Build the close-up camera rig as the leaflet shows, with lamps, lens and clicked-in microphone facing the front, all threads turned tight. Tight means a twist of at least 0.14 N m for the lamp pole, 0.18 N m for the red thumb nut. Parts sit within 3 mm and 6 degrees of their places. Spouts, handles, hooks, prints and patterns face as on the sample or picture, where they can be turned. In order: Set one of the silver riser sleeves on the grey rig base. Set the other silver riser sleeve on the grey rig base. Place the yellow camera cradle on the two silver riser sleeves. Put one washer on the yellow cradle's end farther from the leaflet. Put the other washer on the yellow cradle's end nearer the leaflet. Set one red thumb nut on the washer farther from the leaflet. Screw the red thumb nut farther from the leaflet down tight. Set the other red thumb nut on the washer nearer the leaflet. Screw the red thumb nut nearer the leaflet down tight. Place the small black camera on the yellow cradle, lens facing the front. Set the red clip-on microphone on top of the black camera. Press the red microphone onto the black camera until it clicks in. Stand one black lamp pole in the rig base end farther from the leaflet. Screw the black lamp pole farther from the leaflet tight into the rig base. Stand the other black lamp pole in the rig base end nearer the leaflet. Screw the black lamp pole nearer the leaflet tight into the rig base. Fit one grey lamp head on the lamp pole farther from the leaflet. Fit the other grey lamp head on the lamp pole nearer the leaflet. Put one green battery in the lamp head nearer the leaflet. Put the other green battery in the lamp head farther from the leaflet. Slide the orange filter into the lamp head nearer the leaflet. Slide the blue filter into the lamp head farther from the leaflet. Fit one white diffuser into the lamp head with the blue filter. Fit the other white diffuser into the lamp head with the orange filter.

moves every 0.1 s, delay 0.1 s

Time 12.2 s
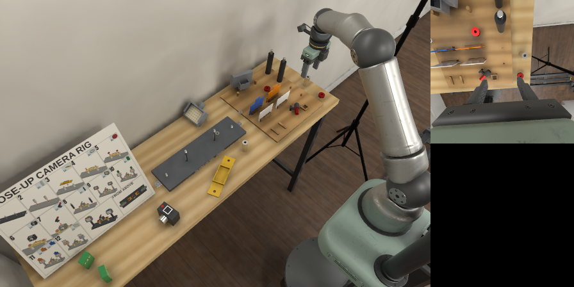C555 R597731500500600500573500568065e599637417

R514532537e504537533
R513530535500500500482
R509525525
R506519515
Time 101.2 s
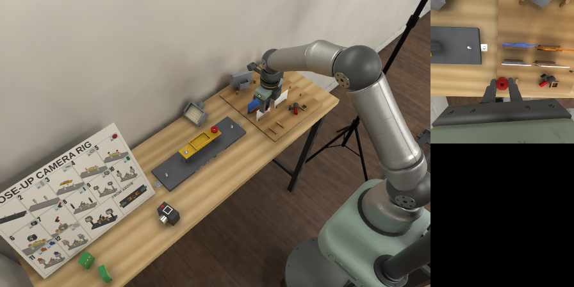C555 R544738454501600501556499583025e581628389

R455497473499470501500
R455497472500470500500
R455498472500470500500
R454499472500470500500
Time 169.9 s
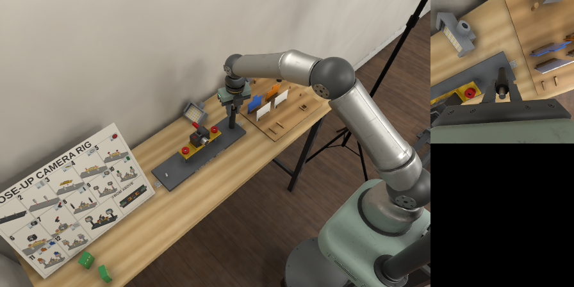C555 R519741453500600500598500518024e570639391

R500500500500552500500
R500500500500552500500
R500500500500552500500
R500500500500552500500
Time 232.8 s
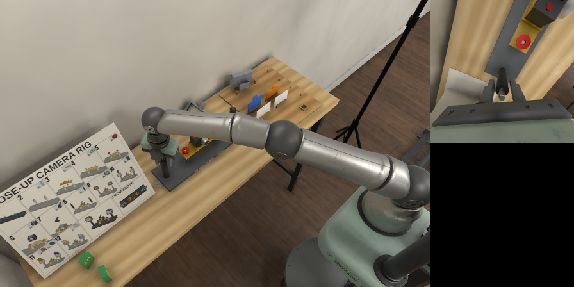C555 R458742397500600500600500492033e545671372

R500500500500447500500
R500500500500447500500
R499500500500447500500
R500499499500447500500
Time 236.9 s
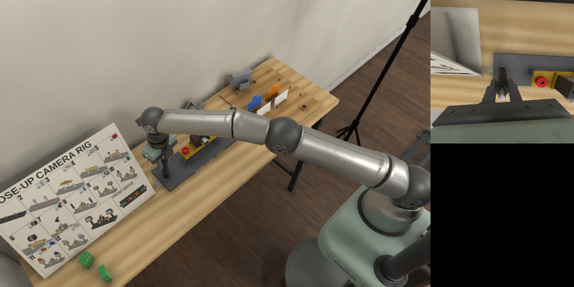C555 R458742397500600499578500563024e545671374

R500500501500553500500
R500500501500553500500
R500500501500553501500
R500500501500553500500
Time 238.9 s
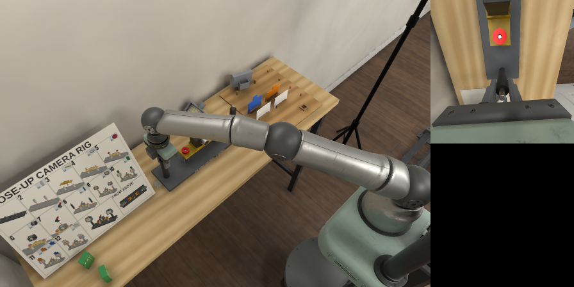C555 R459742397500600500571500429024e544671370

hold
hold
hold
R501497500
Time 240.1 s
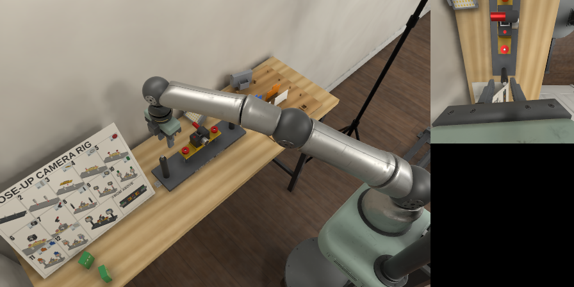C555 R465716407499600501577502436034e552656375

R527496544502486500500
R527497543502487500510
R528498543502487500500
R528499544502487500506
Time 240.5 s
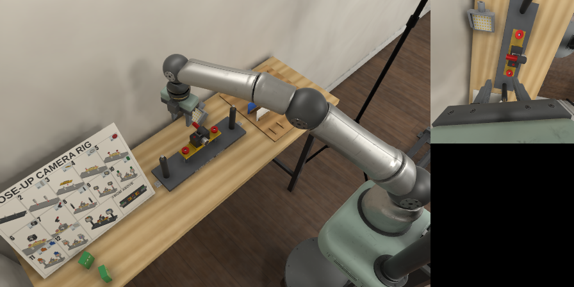C555 R477714426498600503588504453046e559648382

R527500544502487500500
R527501543502487500506
R528502543502486499500
R527504544502486499506
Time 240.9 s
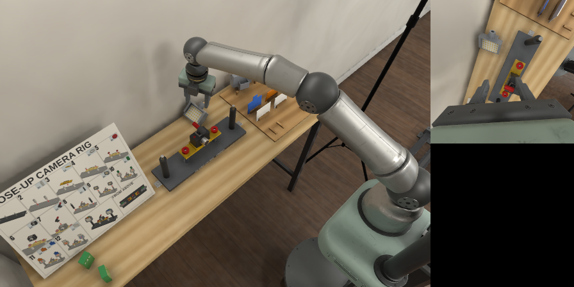C555 R490714445497600505596505472058e565645391

R527506544502487500500
R527507543502487500506
R527507543502487500500
R527509543502487499507
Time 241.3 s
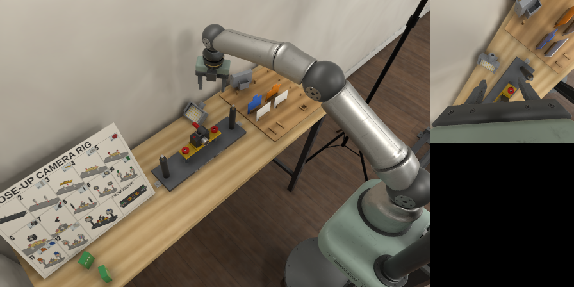C555 R502717465496600508600505493070e571646401

R527510543502487499500
R526511542502487500506
R526512542502487500500
R527512542502487499506
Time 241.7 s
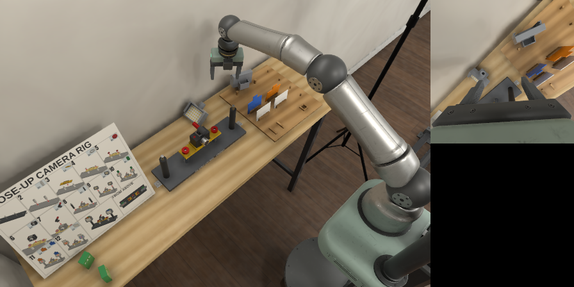C555 R514721484495599509599504514083e576651412

R527513542502487499500
R526514542502487499506
R523520538503488499500
R519526531502490499511
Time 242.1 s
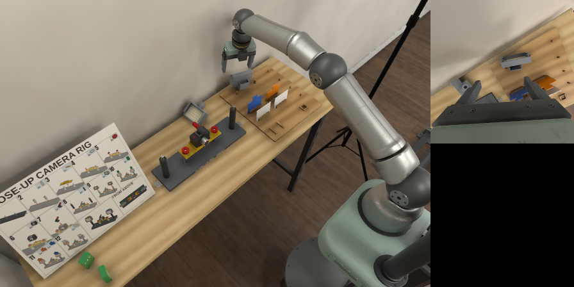C555 R526727503494599511594502534095e581662423

R511526518501494500500
R504523508
R501513501
hold
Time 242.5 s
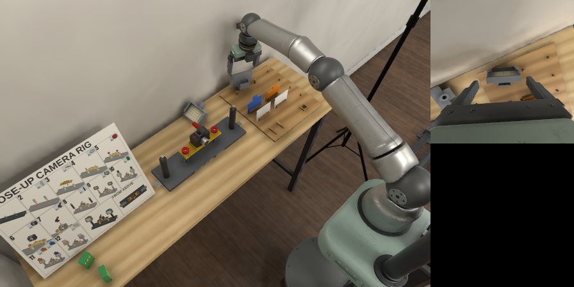C555 R530738509494599512591501541106e582668427

hold
hold
R501510500
R502520501501501499500
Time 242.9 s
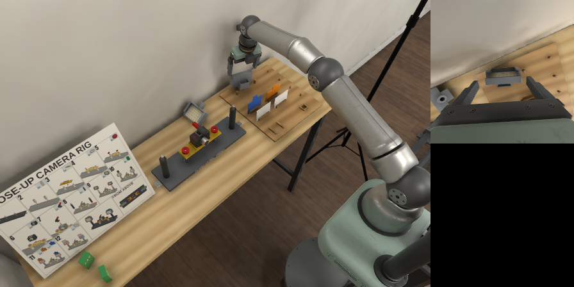C555 R530739510494599512591501541106e582668427

R501521501
R500516500
R500509500
R500504500
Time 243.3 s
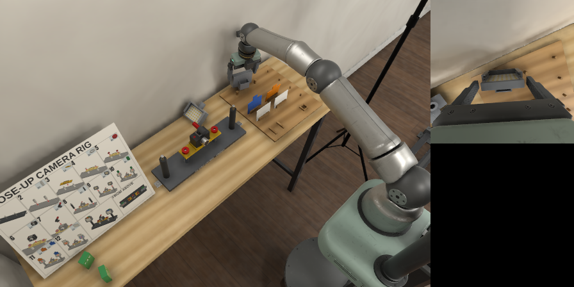C555 R531747510495599513592500540106e581670427

R500501500
R500500500500500500472
hold
R500500500
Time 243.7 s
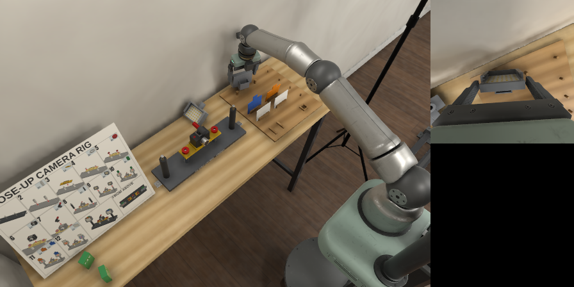C555 R531747510495599513592500540089e581670427

hold
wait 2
R500483500
R500465499500499500500
R499453496500492499500
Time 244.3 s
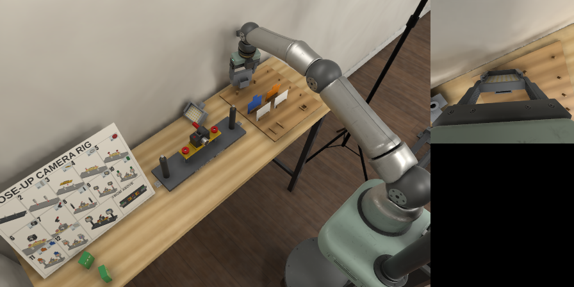C555 R531740510495599513592500540090e582667427

R498453491500485497500
R497460486499477496500
R497470483499471495500
R497480482499468495500
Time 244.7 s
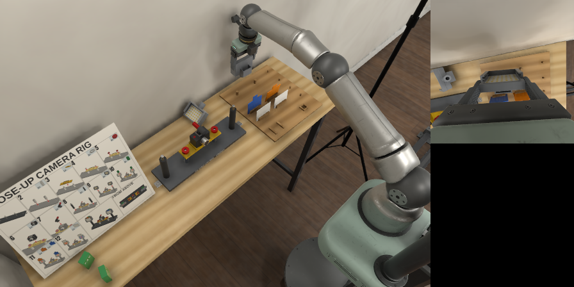C555 R530723504496599511573495568090e583659423

R496485481499468496500
R496488481499468496500
R496491481498468495500
R496494481498468496500
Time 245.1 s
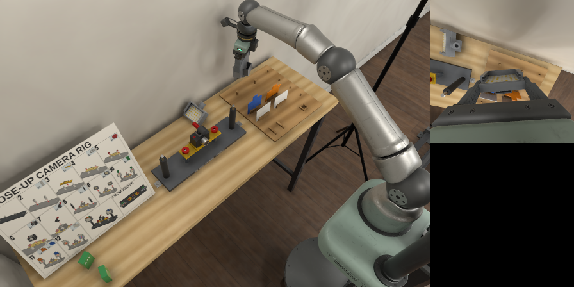C555 R528717496499600507531493595090e584653420

R496494482498468497500
R497495481498467497500
R496495481498467497500
R496495482498468497500
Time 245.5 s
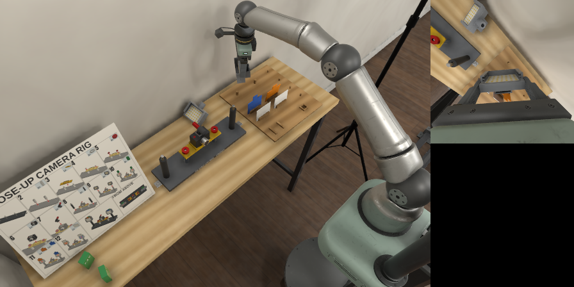C555 R526715487500600504480496598090e586647417

R496495482497468497500
R497495481497468498500
R497494481497468499500
R497494481497468498500
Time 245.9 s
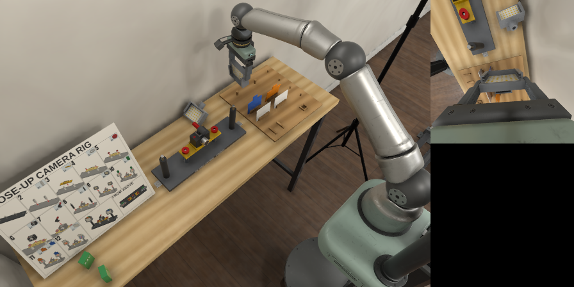C555 R525713479502600501436501577090e587644415

R496496482497468498500
R496495482496468499500
R497494481496468499500
R496495481496468500500
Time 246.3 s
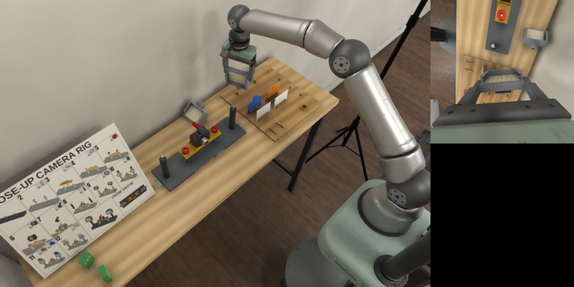C555 R523711471505600497407506536090e588641414

R495495481496468500500
R497495482496468500500
R496495482496467500500
R497494482495468501500
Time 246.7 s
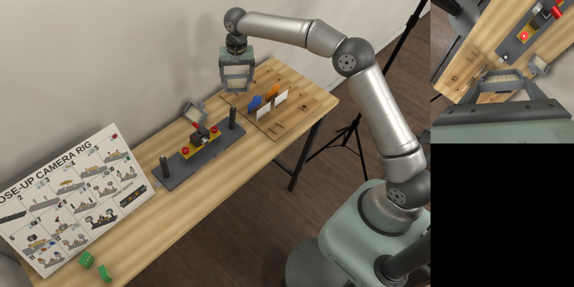C555 R521709463507600494401506486090e589639413

R497495481495468501500
R496498482495468501500
R496501482495470501500
R498509487496478501500
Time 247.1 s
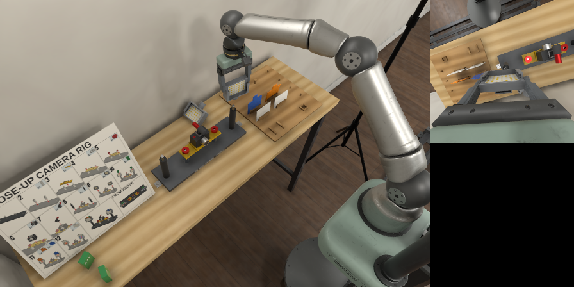C555 R519708454509599491419502442090e590638413

R499513493498487501500
R499510497
R499503499500499500500
hold
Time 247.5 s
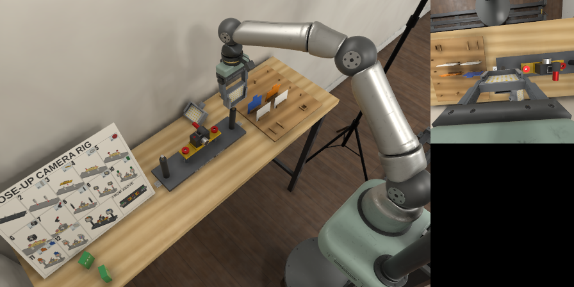C555 R519712452510599490426501432090e591639413

hold
R500500500
R501502500
R501504500499500500500
R500505501
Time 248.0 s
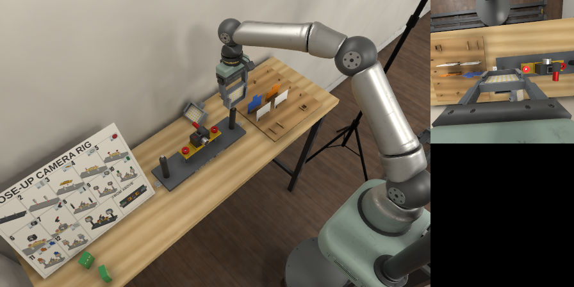C555 R519712452510599490426501432090e591639414

R500505500
R500504500
R500504500
R500505500
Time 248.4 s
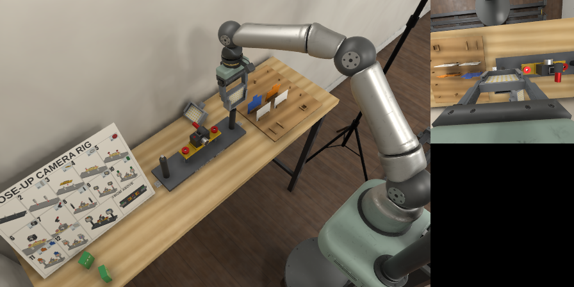C555 R519715452510599489426500432090e590640414

R500505500
R500505500
R500505500
R500505500
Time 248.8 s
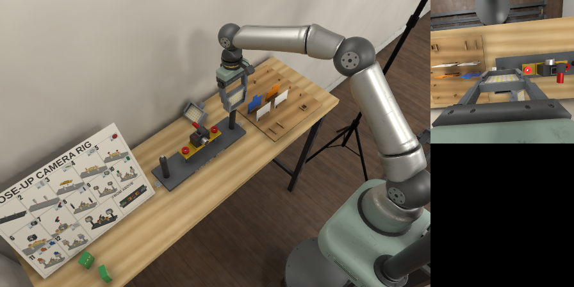C555 R519717452510599489426500432090e590641415

R500504500
R500503500
R500501500
hold
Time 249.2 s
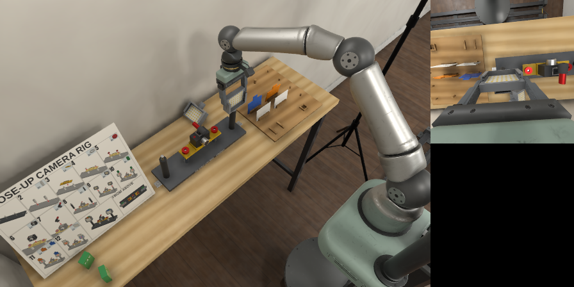C555 R519718452510599489426500432090e590641415

hold
R500501500500500500510
hold
R500501500
hold
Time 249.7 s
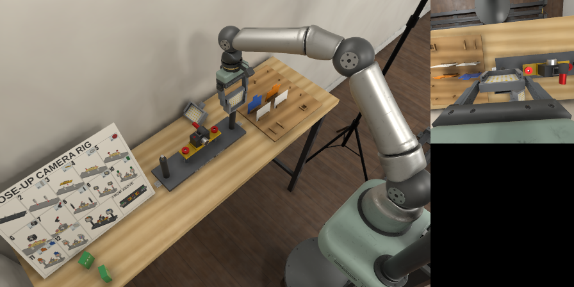C555 R519719452510599489426500432100e590641415

R500491500
R499474500501500500500
R494463502504505500500
R486460507508513498500
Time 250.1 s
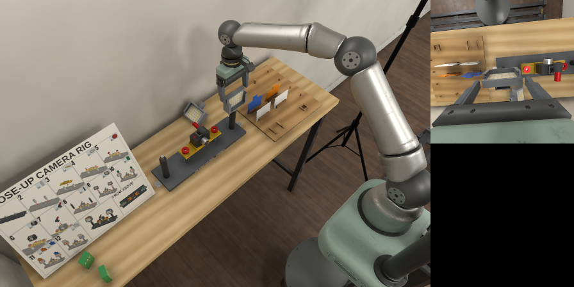C555 R518709453509599492424502435100e590639413

R479472512512520497500
R475493514516524498500
R475508514518526499493
R476516514519527501500
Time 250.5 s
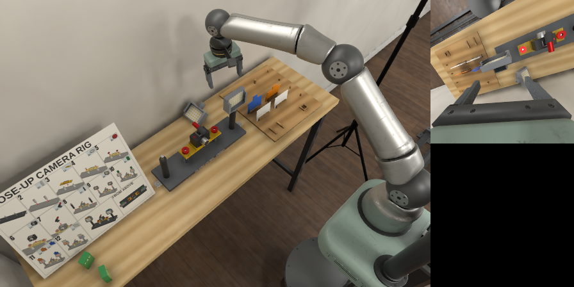C555 R508704459513599510407515467093e579643407

R477520513519527503491
R479522512519527504500
R481523512519526506490
R482525511520525508500
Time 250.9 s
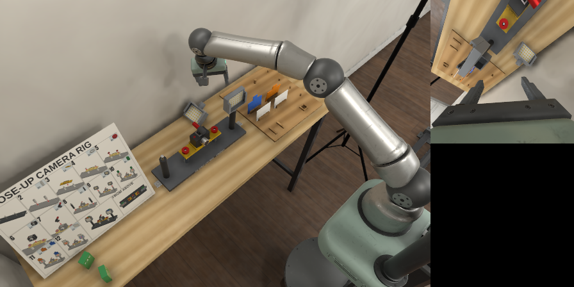C555 R499713464516593532401513512074e569650402

R484528510520525509491
R483532510520525510500
R485538510518522510491
R487544508515517510500
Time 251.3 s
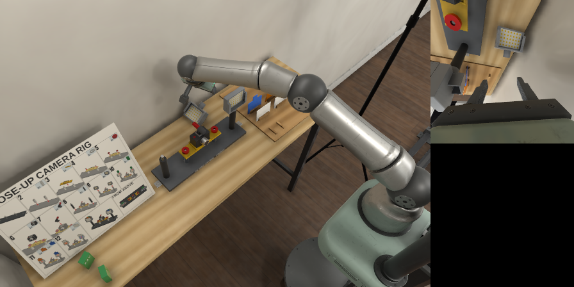C555 R491728469519583552413490547056e559660397

R491542505511512508485
R496533502506506504500
R499520501
R500509500
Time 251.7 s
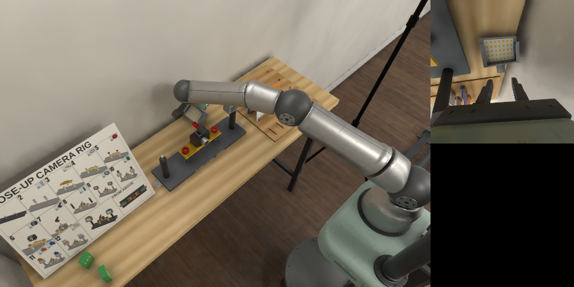C555 R489742470519579559420478555041e554668395

hold
hold
R500508504
R501517507
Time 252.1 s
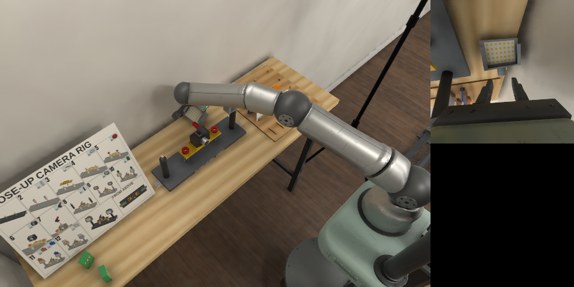C555 R489744471519579559419478555041e554670396

R501521509499500499500
R501521508
R500519507
R500514506
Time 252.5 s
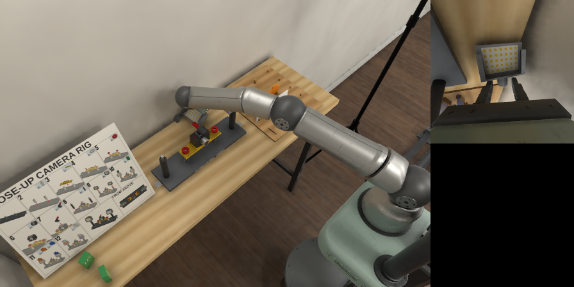C555 R489753474520579558419480555041e553678398

R500508504
hold
hold
R500500500500501500471
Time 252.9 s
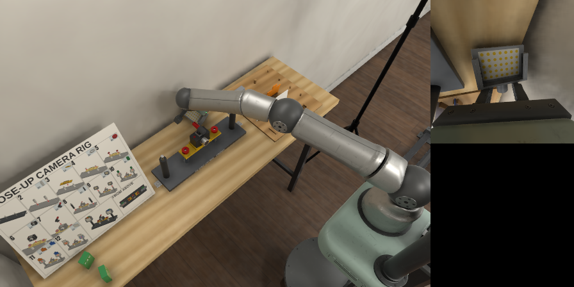C555 R489755475520579558419479555041e552680399

hold
hold
hold
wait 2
R498484496
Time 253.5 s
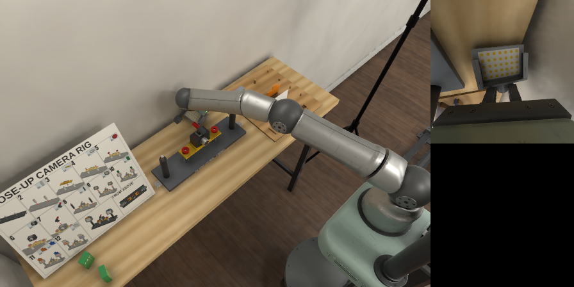C555 R489755475520579558420480556023e552681399

R496467491502499502500
R493456484504499506500
R490454477506499509500
R488454473508500511500
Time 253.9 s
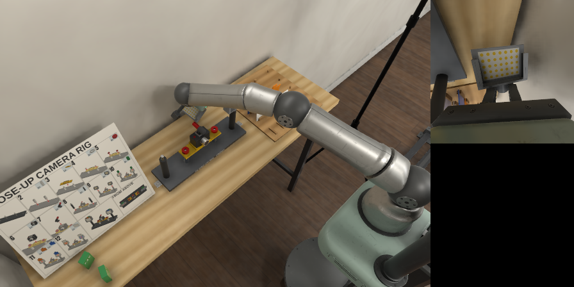C555 R486738469513577563421470553023e554664392

R487455471509501514500
R486461470509503518500
R485468469509506521500
R485477470509508523500
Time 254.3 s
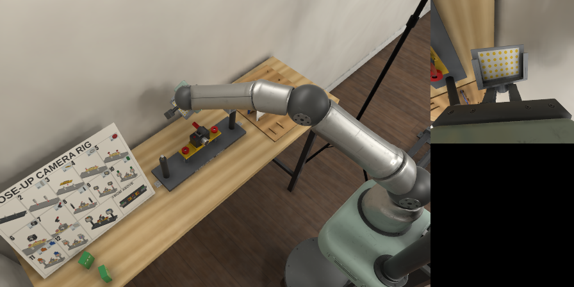C555 R480721455497568573435443551023e558647378

R486484473508509525500
R487490476506510526500
R487494477504510526500
R488496477503509526500
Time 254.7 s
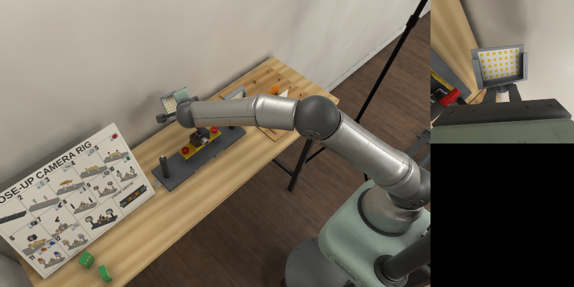C555 R474716444483557581470419551023e558643363

R489497477503509526500
R489498477502509527500
R489499477502508527500
R490500477501507527500
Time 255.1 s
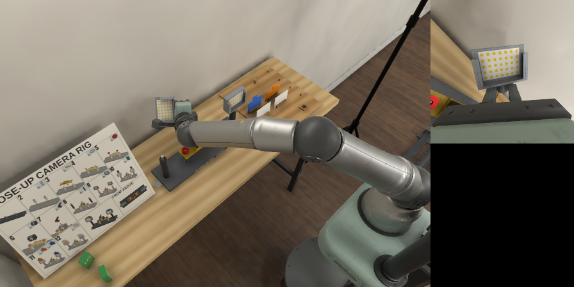C555 R469715434473545585511414549023e555645348

R490500477500506527500
R490500477500506527500
R491501476500505528500
R491502475499504528500
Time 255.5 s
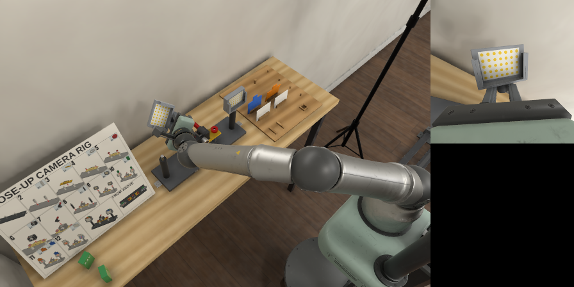C555 R465715424464532588549426546023e554652332

R492502475498504528500
R492502476498503528500
R492503475498502528500
R492503474498501528500
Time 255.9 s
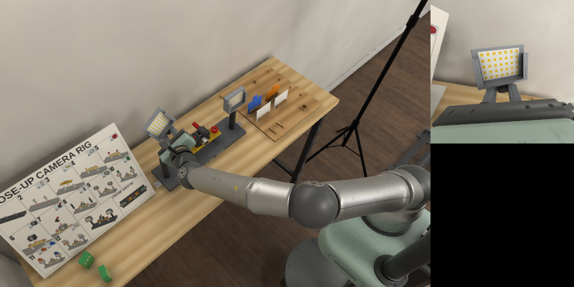C555 R461716412458518589577455545023e553663318

R492503475497500528500
R492506475497499527500
R493510477497499526500
R496516484498499518500
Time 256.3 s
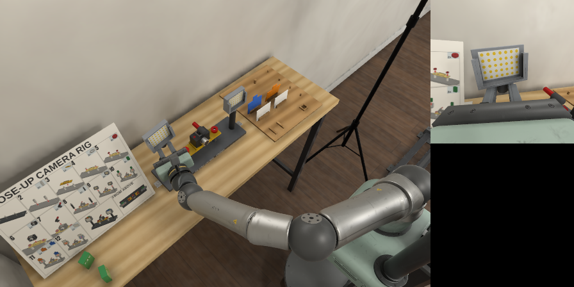C555 R457719401453503588588492547023e554677306

R498520492499499509500
R499513498
hold
hold
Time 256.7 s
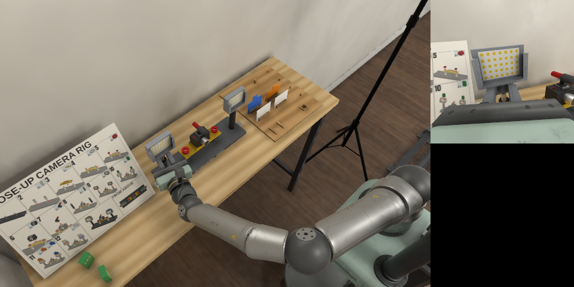C555 R457725399452500588588500548023e553684305

hold
R500502500499500500500
R500504500499500501500
R500504500
R500504500
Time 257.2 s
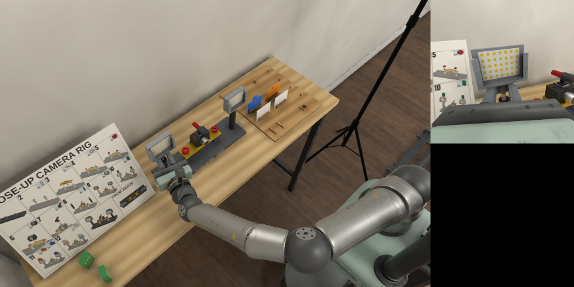C555 R457726399452500588588501548023e553685305

R500505500
R500505500
R500506500
R500504500
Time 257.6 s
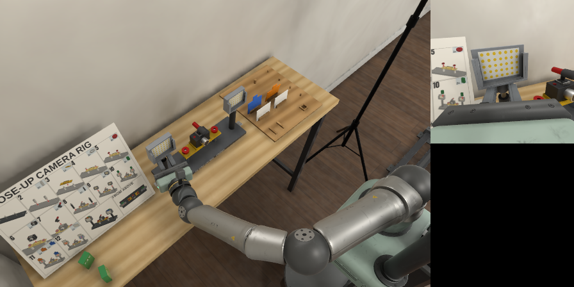C555 R457728399452500588588501548023e553686305

R500504500
R500504500
R500505500
R500505500
